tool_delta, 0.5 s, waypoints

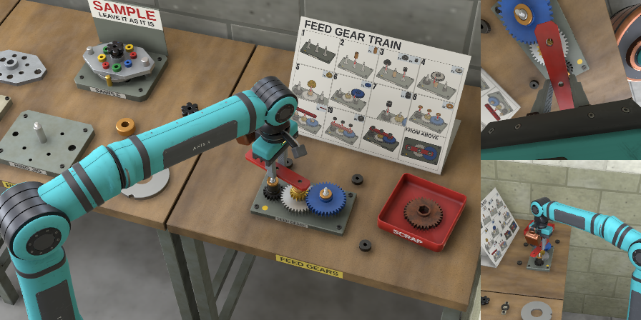R -31 1443 1172, -1 100 0, -63 0 -78, 30. Camera 1565, -6 77 64, 100 8 0

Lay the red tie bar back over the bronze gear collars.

R549484516500501464490
